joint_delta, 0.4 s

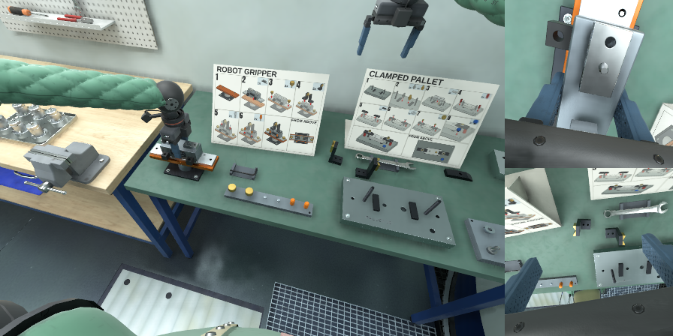R joints 92 42 -79 88 -89 102 -134, 874 -249 1248, 0 0 -100, 0 -100 0, 110. L joints 97 59 -119 113 83 -70 138, 684 345 956, -2 4 -100, 99 -11 -2, 50. Torso joints 793. Base. Head 8 49. Camera 143 13 1547, 64 10 -77, 15 -99 0

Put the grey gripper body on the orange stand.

R500499500499500500499500 L499500501499501500499526 B500500500 E500500
